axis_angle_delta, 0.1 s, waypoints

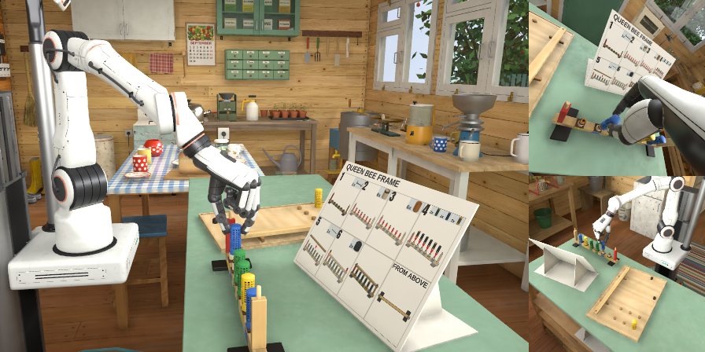R 469 -293 146, -1 -1 -100, 98 -21 0, 8, tips 21 46 176, 22 86 178, 9 64 89, -14 61 79, -31 60 72. Base. Camera 386 -1229 486, 15 96 -23, 99 -15 1

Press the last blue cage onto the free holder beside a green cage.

position: -0.1 0.1 -1.9; rotation: -0.35 -0.93 -0.12 0.4; gripper: 0.0; thumb: 0.2 1.7 -0.5; index: 0.3 -1.6 -0.5; middle: 0.0 0.0 0.0; ring: 0.0 0.0 0.0; little: 0.1 0.0 0.1
base: 0.1 0.1 0.1
